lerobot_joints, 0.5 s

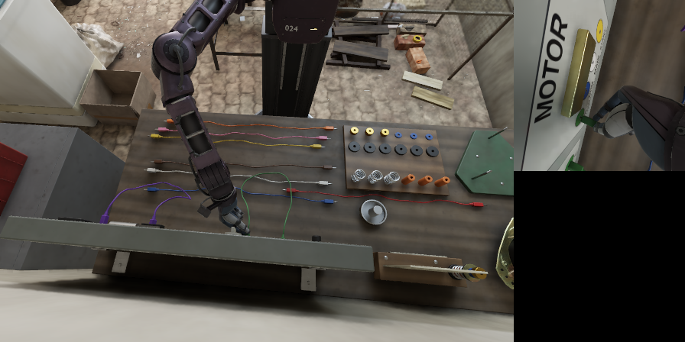R joints 91 29 -123 65 105 -30 149, 675 -123 69, 57 71 -42, 0 -50 -86, 0, tips 5 34 104, 13 47 106, 6 38 55, -9 35 49, -18 35 44. Torso joints 690. Base. Camera 750 -63 739, -36 -6 -93, -9 100 -3
{"j1.pos": 91.2, "j2.pos": 28.6, "j3.pos": -123.2, "j4.pos": 64.5, "j5.pos": 105.4, "j6.pos": -30.0, "j7.pos": 148.8, "grip.pos": 0, "thumb_x.pos": 5.4, "thumb_y.pos": 33.7, "thumb_z.pos": 103.6, "index_x.pos": 13.3, "index_y.pos": 47.1, "index_z.pos": 106.4, "middle_x.pos": 5.7, "middle_y.pos": 37.7, "middle_z.pos": 55.2, "ring_x.pos": -8.6, "ring_y.pos": 34.9, "ring_z.pos": 48.9, "little_x.pos": -18.1, "little_y.pos": 34.5, "little_z.pos": 44.4, "t1.pos": 690.5, "forward.pos": 0.0, "left.pos": 0.0, "turn_left.pos": 0.0}

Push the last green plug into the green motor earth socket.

{"j1.pos": 90.9, "j2.pos": 27.9, "j3.pos": -122.6, "j4.pos": 63.1, "j5.pos": 105.7, "j6.pos": -30.2, "j7.pos": 148.3, "grip.pos": 0, "thumb_x.pos": 13.4, "thumb_y.pos": 40.8, "thumb_z.pos": 102.1, "index_x.pos": 15.2, "index_y.pos": 35.5, "index_z.pos": 102.5, "middle_x.pos": 5.7, "middle_y.pos": 37.7, "middle_z.pos": 55.2, "ring_x.pos": -8.8, "ring_y.pos": 35.2, "ring_z.pos": 48.8, "little_x.pos": -17.7, "little_y.pos": 34.5, "little_z.pos": 44.2, "t1.pos": 690.5, "forward.pos": 0.0, "left.pos": 0.0, "turn_left.pos": 0.0}
